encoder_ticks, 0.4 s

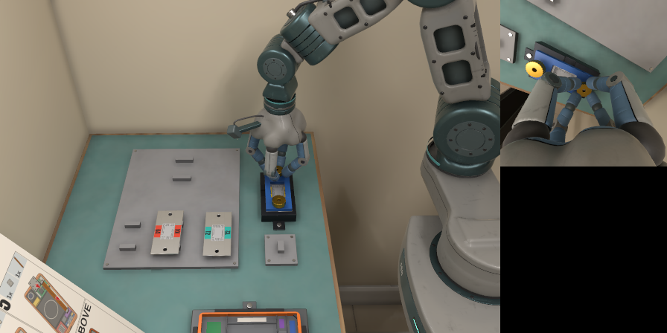R joints 88 -67 18 121 0 41 88, 375 -280 51, 0 0 -100, -31 -95 0, 20, tips 0 -19 157, 20 0 157, 0 20 157, -19 0 157. Torso joints 534. Base. Camera 429 483 761, 0 -74 -68, -100 0 -1
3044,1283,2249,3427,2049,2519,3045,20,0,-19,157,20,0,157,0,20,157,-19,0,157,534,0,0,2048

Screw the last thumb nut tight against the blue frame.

3024,1311,2241,3437,2048,2517,3237,6,0,-13,154,9,0,151,0,9,151,-9,0,152,534,0,0,2048
